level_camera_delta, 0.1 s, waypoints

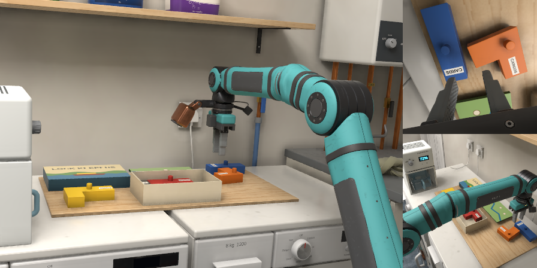R 78 335 1619, -1 100 -1, 38 -1 -93, 36. Base. Camera 428, 1 17 98, 100 -6 0

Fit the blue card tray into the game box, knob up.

R521507530500500500500 B500500500
